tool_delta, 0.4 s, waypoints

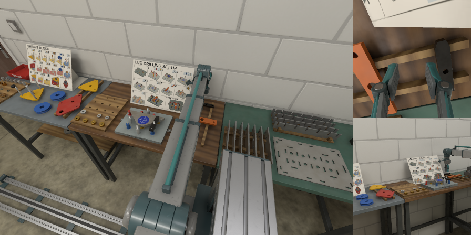R 149 701 819, -1 100 0, 51 0 86, 39. Base. Camera 786, 0 72 70, 100 0 0

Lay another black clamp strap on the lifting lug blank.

R468560521500499475500 B499500500
